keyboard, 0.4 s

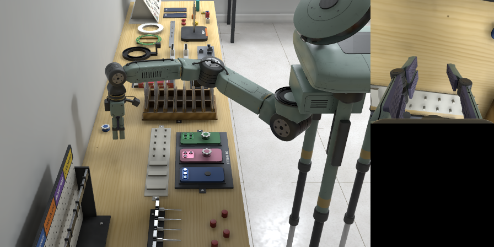R -267 1023 1488, -4 100 -1, -14 0 99, 50. Base. Camera 1120, 0 55 83, 100 1 0

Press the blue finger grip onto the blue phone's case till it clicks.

> a30 f2 w6 e5
